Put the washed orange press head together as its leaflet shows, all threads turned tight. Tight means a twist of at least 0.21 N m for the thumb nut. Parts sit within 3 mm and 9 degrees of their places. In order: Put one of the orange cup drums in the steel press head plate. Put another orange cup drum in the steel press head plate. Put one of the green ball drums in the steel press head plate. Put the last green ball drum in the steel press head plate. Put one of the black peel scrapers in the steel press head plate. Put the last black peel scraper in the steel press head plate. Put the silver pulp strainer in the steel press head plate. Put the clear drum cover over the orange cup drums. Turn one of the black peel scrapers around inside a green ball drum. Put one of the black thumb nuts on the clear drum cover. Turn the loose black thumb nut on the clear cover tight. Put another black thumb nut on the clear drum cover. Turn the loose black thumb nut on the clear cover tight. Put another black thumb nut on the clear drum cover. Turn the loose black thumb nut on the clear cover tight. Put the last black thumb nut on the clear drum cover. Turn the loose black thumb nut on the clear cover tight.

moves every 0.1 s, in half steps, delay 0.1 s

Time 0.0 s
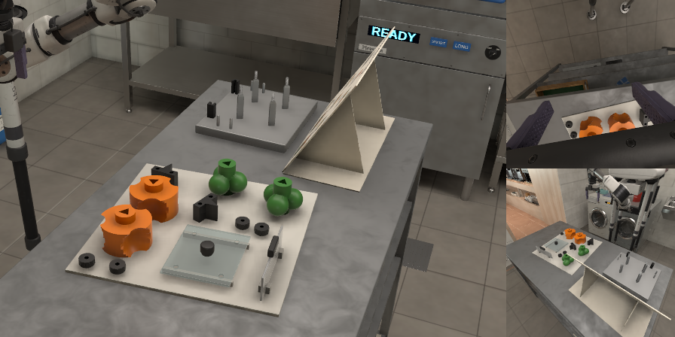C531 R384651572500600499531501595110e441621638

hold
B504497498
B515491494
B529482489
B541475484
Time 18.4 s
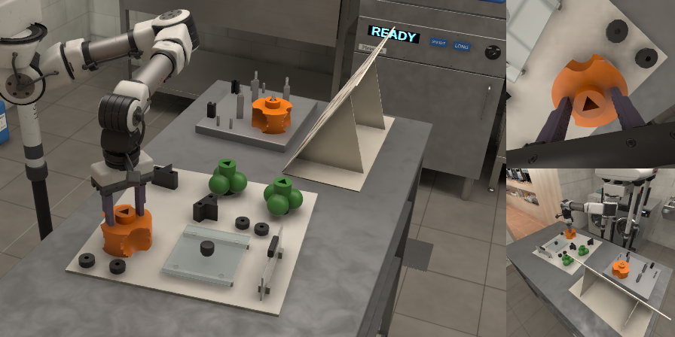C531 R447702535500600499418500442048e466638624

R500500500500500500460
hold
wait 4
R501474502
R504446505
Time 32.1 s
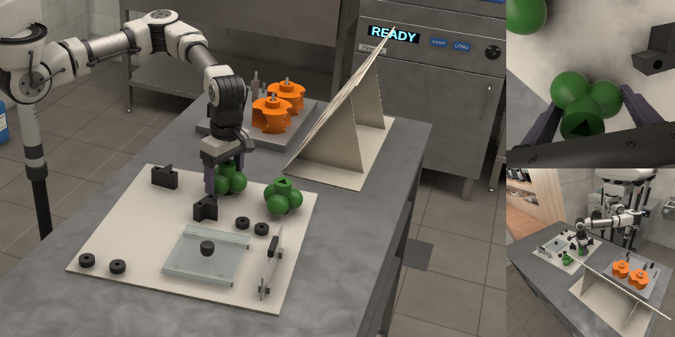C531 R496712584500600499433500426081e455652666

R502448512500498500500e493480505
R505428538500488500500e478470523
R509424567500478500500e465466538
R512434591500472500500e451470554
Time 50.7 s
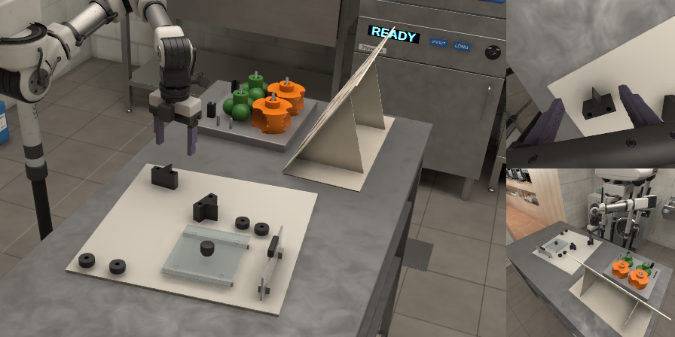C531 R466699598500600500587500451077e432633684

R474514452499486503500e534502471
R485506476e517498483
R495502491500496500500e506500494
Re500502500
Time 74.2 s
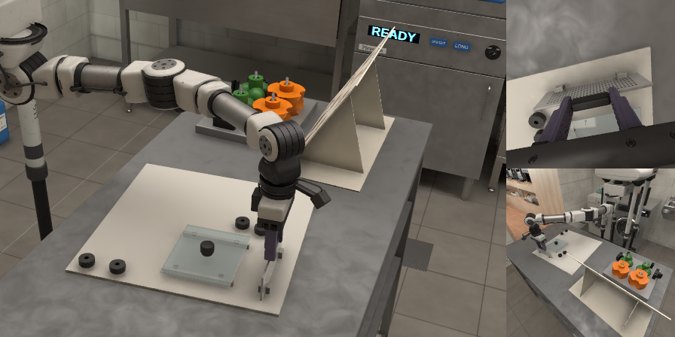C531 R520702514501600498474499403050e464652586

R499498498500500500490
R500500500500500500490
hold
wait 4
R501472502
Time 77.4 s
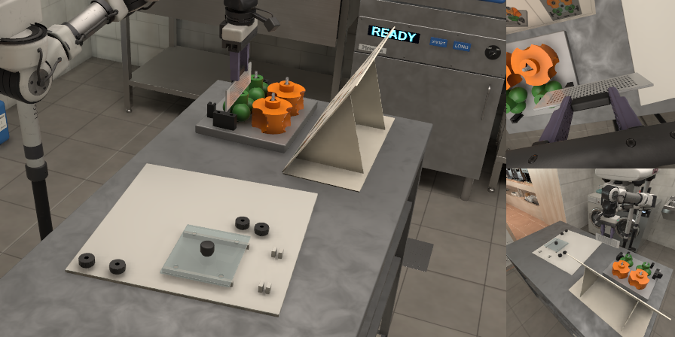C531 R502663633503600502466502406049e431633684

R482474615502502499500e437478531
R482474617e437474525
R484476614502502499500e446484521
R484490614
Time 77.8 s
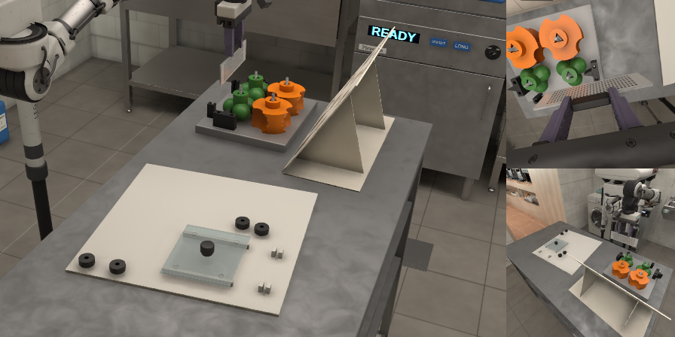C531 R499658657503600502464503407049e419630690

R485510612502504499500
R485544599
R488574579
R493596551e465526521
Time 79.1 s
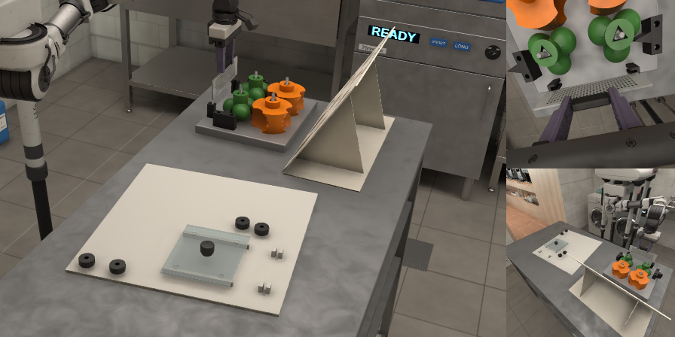C531 R495683687503600504463504407049e404641700

R498506501500502500500
R496514501501502502500
R498516501
R500512500
R499510498
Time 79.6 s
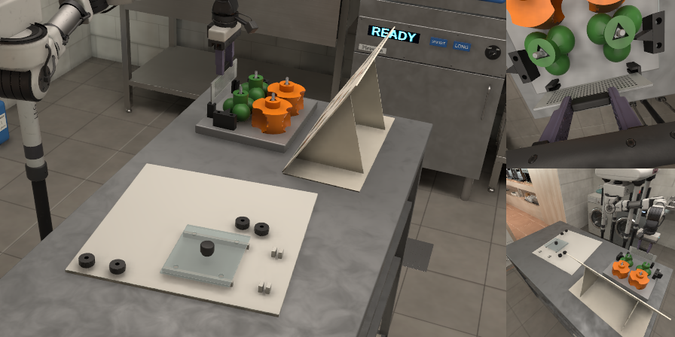C531 R494685688503600504462504408049e404642701

R497508497
R499508498498500501500
R500510500496500501500
R501516502496500501500
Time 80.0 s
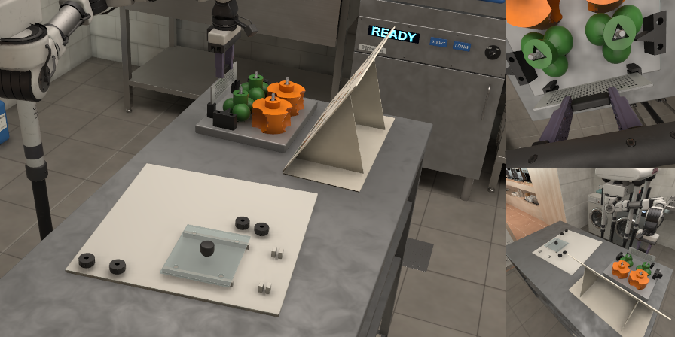C531 R494687687503600503462504408049e404643701

R501520502496500501500
R501522502496500501500
R501522502
R501524502498500501500
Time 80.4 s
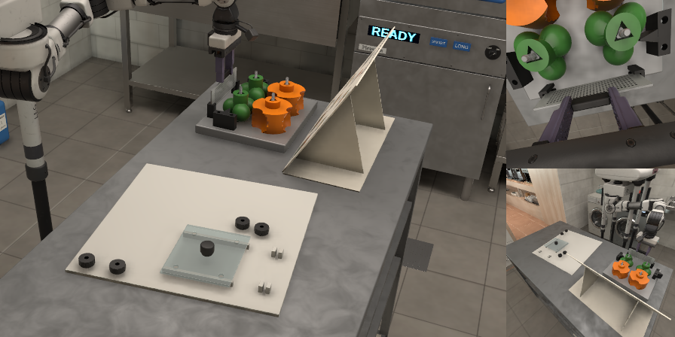C531 R494691688501600501462501407049e404646701

R501524502
R501520502
R500514500
hold
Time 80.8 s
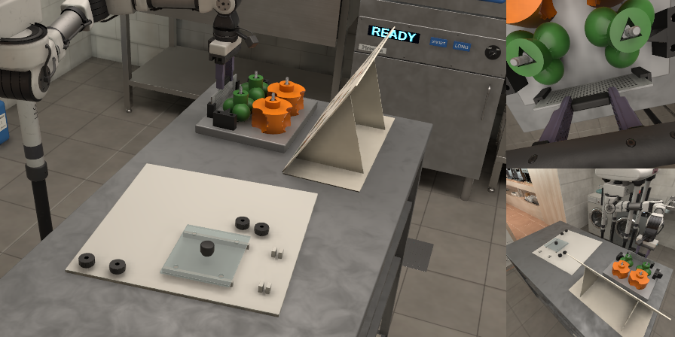C531 R494696688501600500462500407049e404648702

hold
R500502500500500500500
hold
R500502500500500500512
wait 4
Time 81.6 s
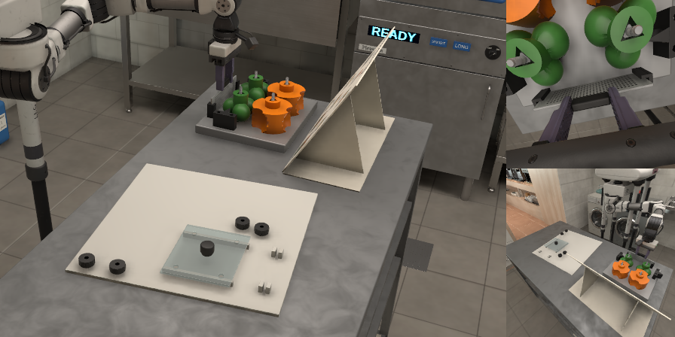C531 R494697688501600499462500407049e404649702

hold
R500496500
R499474498
R499452490
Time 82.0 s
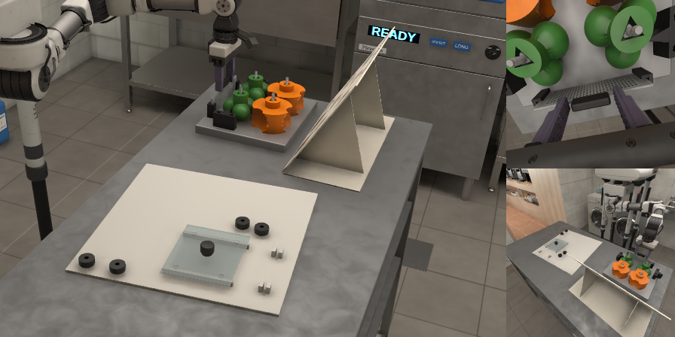C531 R494697688501600499462500407061e404649702

R499446456
R499458420500500500497
R496476395
R494490389
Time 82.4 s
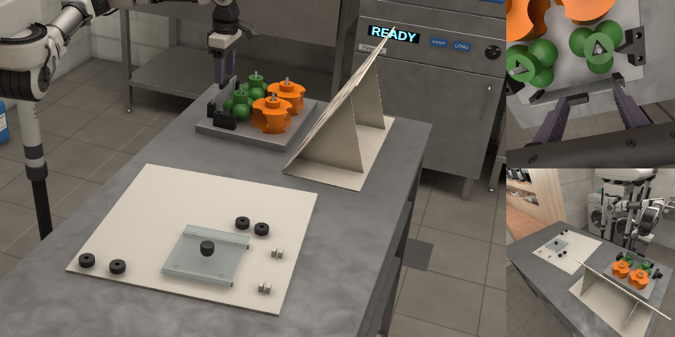C531 R494687677501600500462500407060e406643700

R495500385
R497504384
R497506384
R496504387
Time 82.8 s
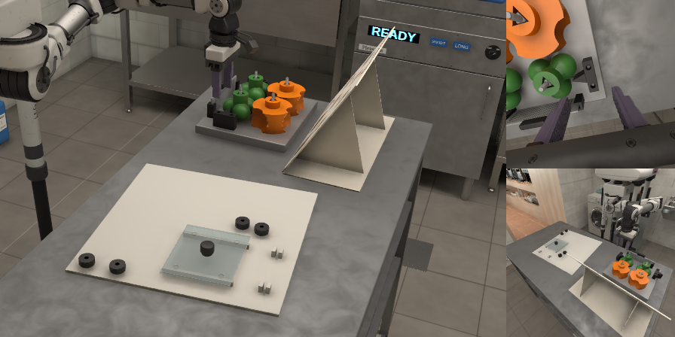C531 R493687653501600500462500407058e412640697

R496504387
R496506387498500501497
R496506387
R496506387
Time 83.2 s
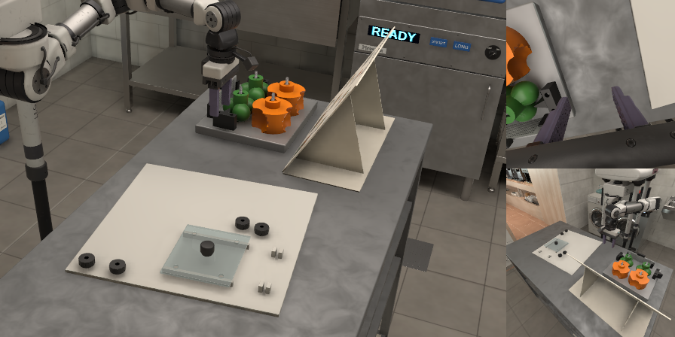C531 R492688630501600499462500407058e423638692

R495504385
R495506385500500500496
R496506387
R497506386
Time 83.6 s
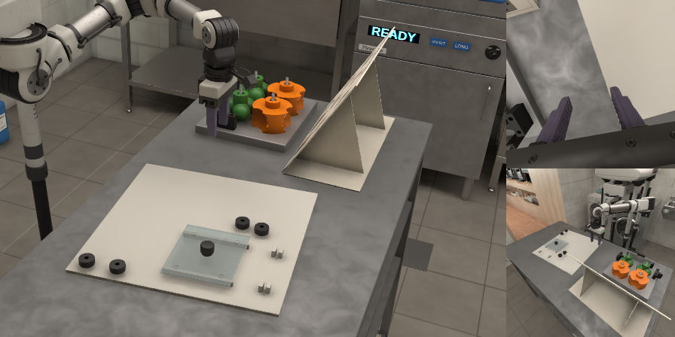C531 R491689606500600499462500407054e436635682

R497504386498500501500
R496506387
R496506387500500500497
R497506386
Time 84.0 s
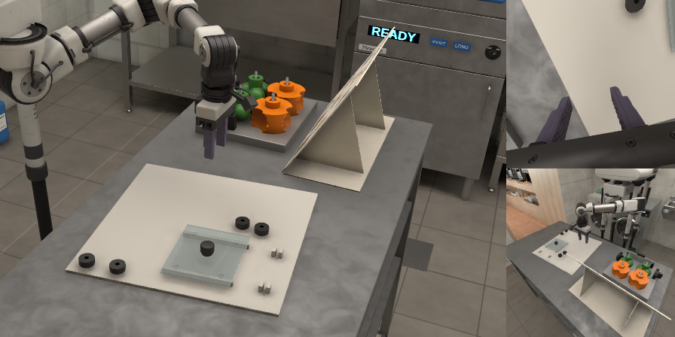C531 R490691583500600499462499407051e448633667

R497506386
R496506387
R496506387
R495506385
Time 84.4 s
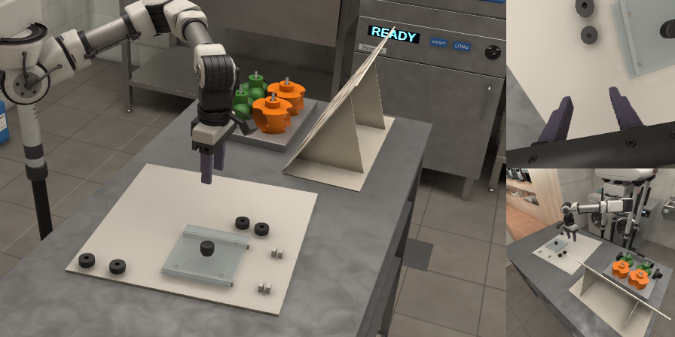C531 R489692559500600499462499407051e459633648

R495508385498500501497
R496510387
R497520391
R498528399
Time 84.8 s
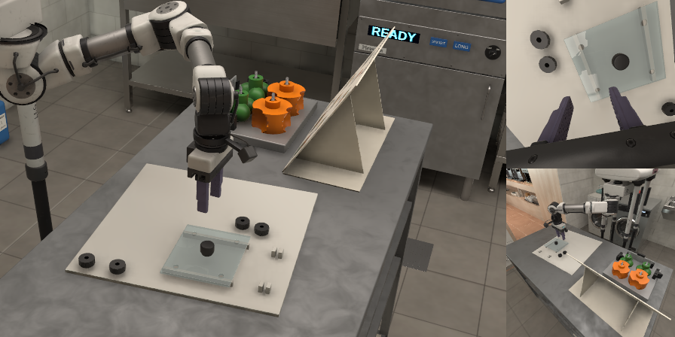C531 R488693535499600499462498407048e465634627

R498536429
R498536460
R501526485
hold
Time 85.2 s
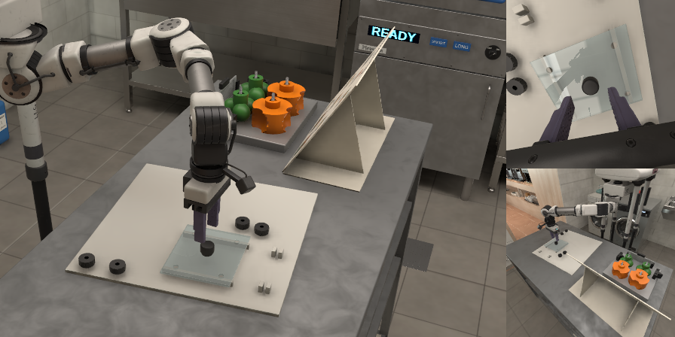C531 R488700522499600499462498407048e467639612

hold
hold
R501512502
R503526501
R502538499502500499500
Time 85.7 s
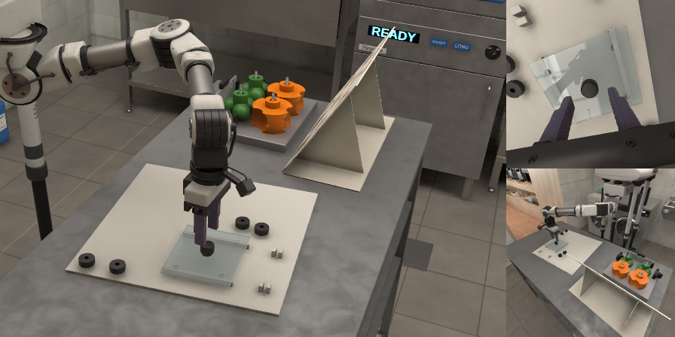C531 R488701522499600498462498407048e467640611

R500538500
R500534500
R500528500
R499516498
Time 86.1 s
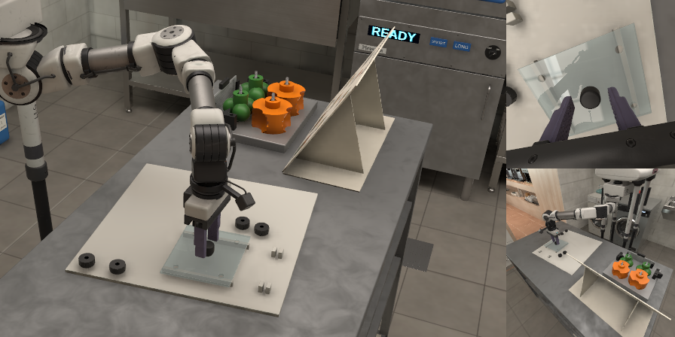C531 R488709522500600499462499407048e468643611

hold
R500500500
R500500500499500498460
R500500500500500500460
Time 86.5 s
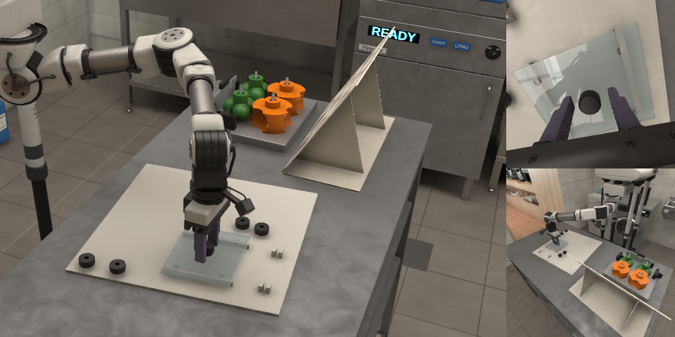C531 R488711522500600499462499407048e468644611

R500500500500500500460
hold
R500500500500500500460
R500498500500500500472
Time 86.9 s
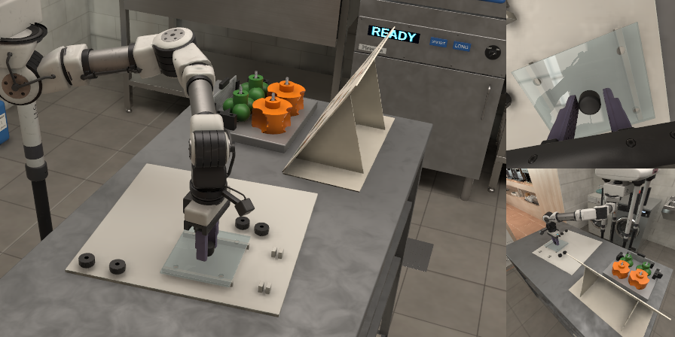C531 R488711522500600499462499407028e468644611

hold
hold
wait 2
R501474502
R501446504
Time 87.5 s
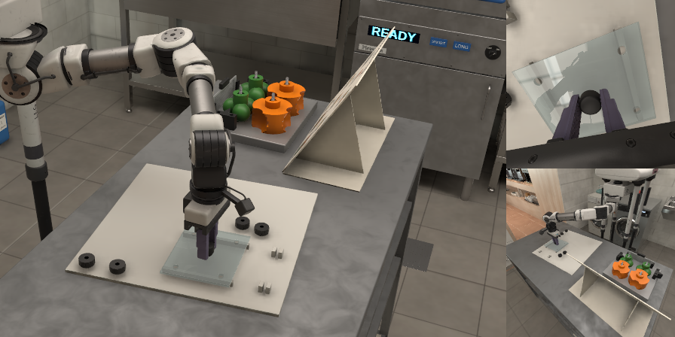C531 R488711522500600499462499407027e468644611

R503414514
R505400526
R511402549500502500500e488460545
R517418570
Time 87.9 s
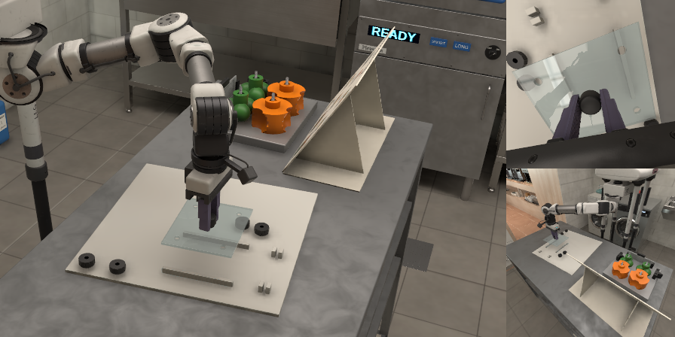C531 R489693526500600499462499408027e466637614

R520442593
R522464603500502500500
R522484609
R523496613501502502500
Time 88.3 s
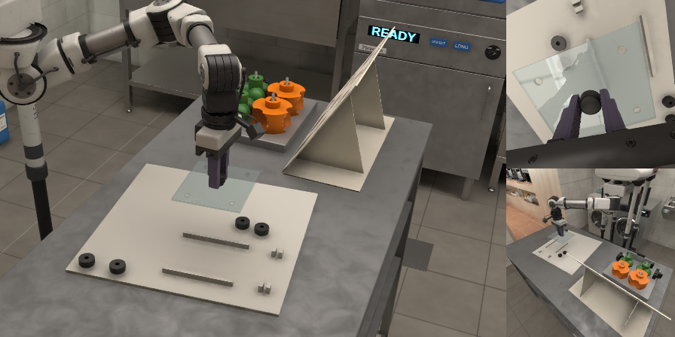C531 R493683545501600498460499408027e463631629

R523500613501502502500
R523500613501504502500
R523500613
R523500613502502499500
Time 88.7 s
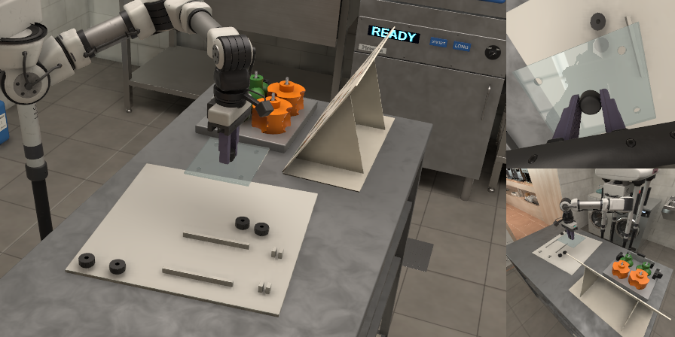C531 R498683568500600498458499409027e458631648

R523502613502502499500
R523500613
R523500613500502500500
R523500613500502500500
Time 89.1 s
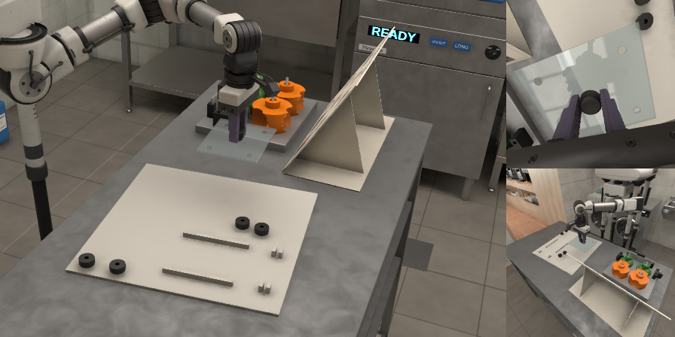C531 R503683591500600499457499410027e451633664

R523500613500504500500
R523500613
R523502613502502499500
R525502612502502499500
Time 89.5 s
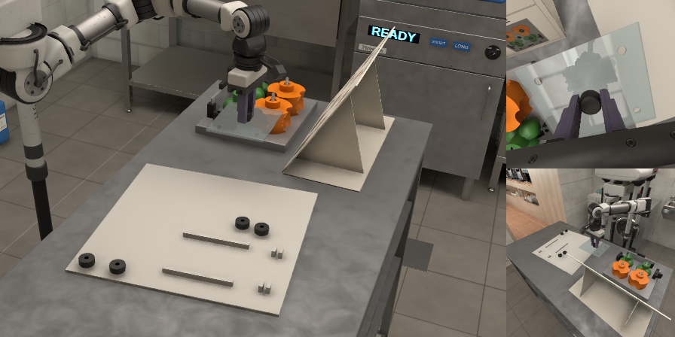C531 R508683615501600499455499411027e442635675

R525500612
R523500613500502500500
R523500611
R523502613500502500500
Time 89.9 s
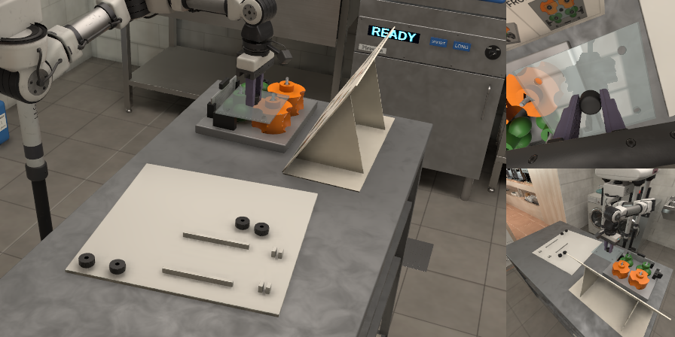C531 R513684638501600499454500411027e435637683

R523502613502504499500
R523500613
R522498609
R523500605500502500500
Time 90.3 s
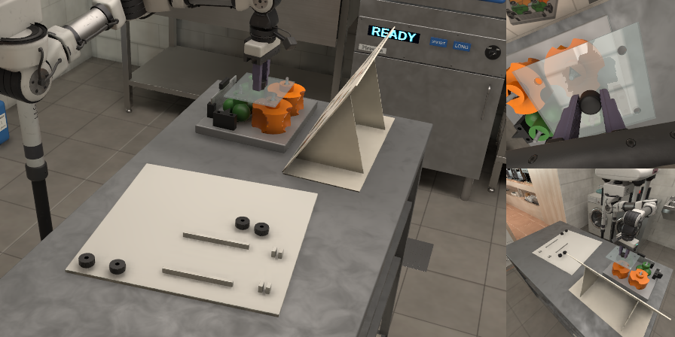C531 R518684661501600500452500412027e431640687

R519502582
R513500559
R506498530
hold
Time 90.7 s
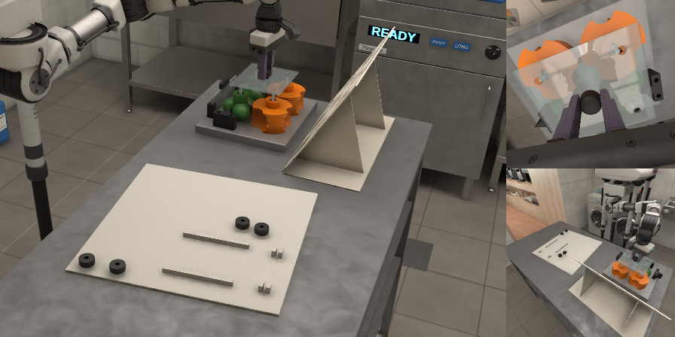C531 R521684677501600499451500413027e431641687

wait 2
R500500500
hold
R499506498
R499510496502500499500
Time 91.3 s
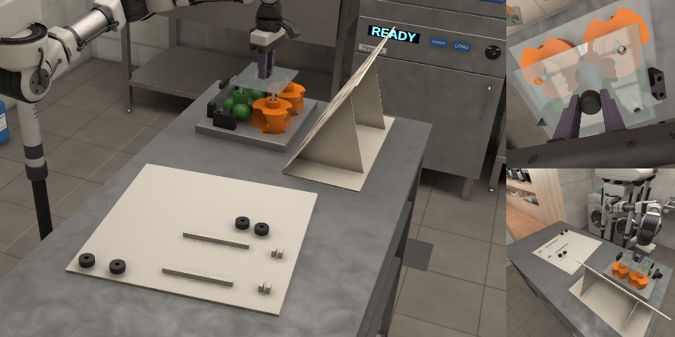C531 R521684677501600500451500413027e431641687

R499514496
R499514498
R498518501
R498520501
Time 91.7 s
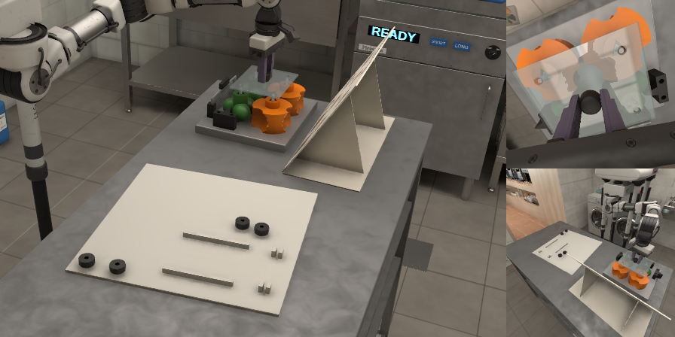C531 R521687677501600501451501413027e431642688

R500518500
R500516500
hold
hold
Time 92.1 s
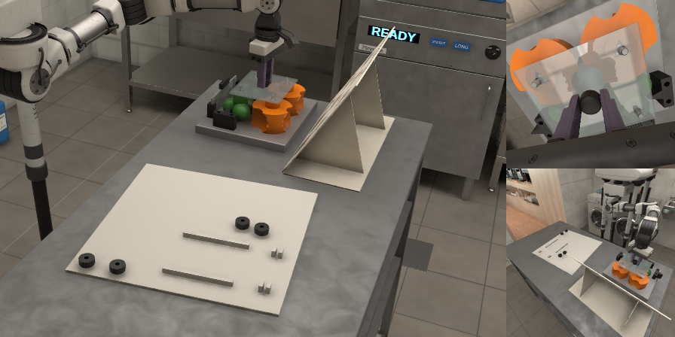C531 R521691677501600500451501413027e431644688

hold
R500502500502500499512
hold
hold
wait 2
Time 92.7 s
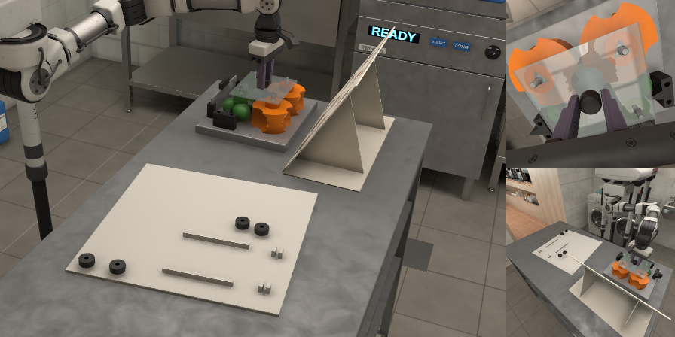C531 R521691677501600500452501413037e431644688

hold
R501488502500502500500
R501466502
R500456513500516500506
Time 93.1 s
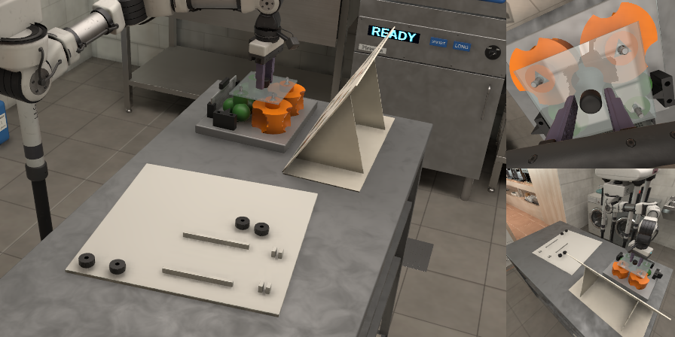C531 R521690677501600501451501413039e431644688

R498468530500540500500
R496484548499560503513
R497494556499568503500
R498498558501572502520
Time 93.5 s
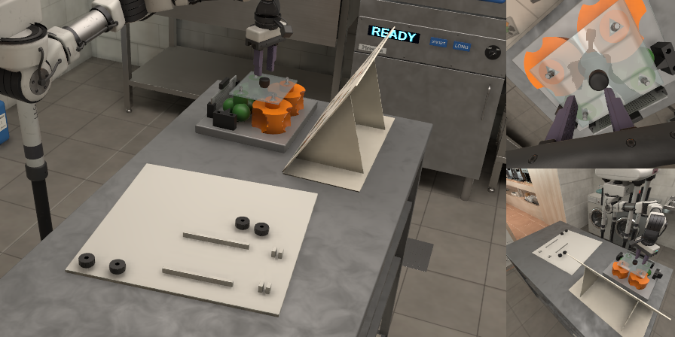C531 R520684684500600500427500432039e431642688

R496500559500572500500
R496500559500572500525
R496500559500574500500
R497502556501574502507
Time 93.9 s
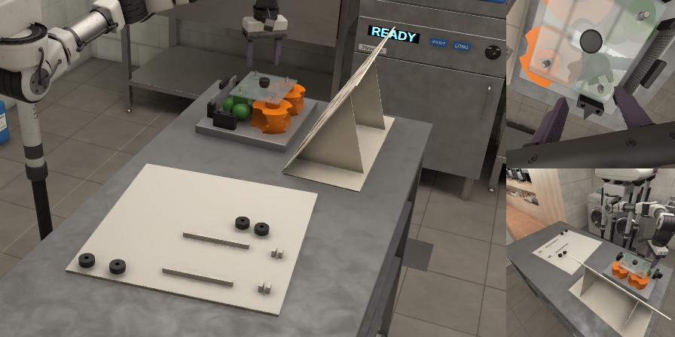C531 R520683696501600500403501476065e430643688

R495506557501574502500
R496518554500568500504
R498538547500558500500
R499552532500540500500
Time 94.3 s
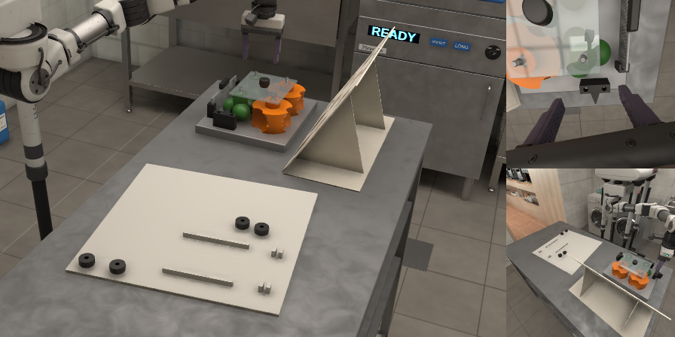C531 R519686708500600500403500525076e431645688

R499552515500520500500
R499538504
R498518501
hold
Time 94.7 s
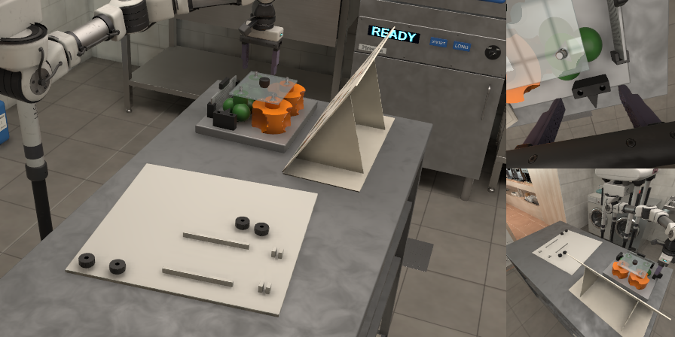C531 R519695711500600500408500538076e431650689

hold
hold
R502514499
R502530499
R502542499
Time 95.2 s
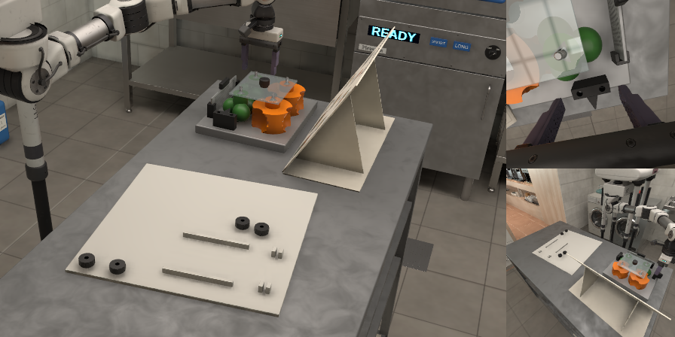C531 R518696711500600500407500538076e431650690

R500540500499500498500
R500536500
R498530501
R500518500
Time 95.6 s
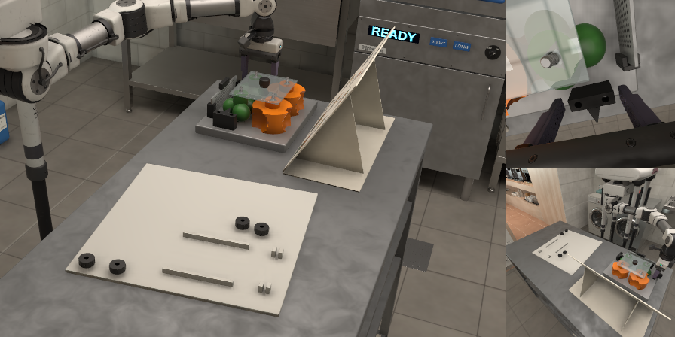C531 R519704711501600500407501538076e430655691

hold
hold
R500500500498500501460
R500500500498500501460
